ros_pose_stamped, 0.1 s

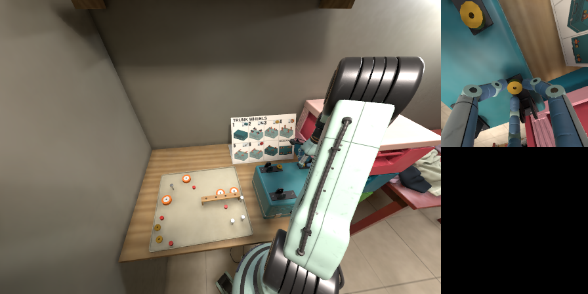R 167 -459 190, 0 0 -100, 5 -100 0, 31, tips 0 -23 147, 20 11 147, -20 12 147. Base. Camera 38 160 757, 58 -44 -69, -60 -80 0
pose: {position: {x: 0.1670, y: -0.4590, z: 0.1898}, orientation: {x: 1.000, y: 0.025, z: 0.000, w: 0.000}}
gripper: {position: 0.0306}
thumb: {thumb_x: 0.0000, thumb_y: -0.0227, thumb_z: 0.1470}
index: {index_x: 0.0205, index_y: 0.0115, index_z: 0.1471}
middle: {middle_x: -0.0204, middle_y: 0.0120, middle_z: 0.1468}
base: {forward: 0.0000, left: 0.0000, turn_left: 0.000}

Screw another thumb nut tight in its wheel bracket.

pose: {position: {x: 0.1696, y: -0.4581, z: 0.1853}, orientation: {x: 1.000, y: 0.024, z: 0.000, w: 0.000}}
gripper: {position: 0.0215}
thumb: {thumb_x: 0.0000, thumb_y: -0.0168, thumb_z: 0.1470}
index: {index_x: 0.0150, index_y: 0.0085, index_z: 0.1471}
middle: {middle_x: -0.0159, middle_y: 0.0090, middle_z: 0.1468}
base: {forward: -0.0001, left: 0.0000, turn_left: 0.000}
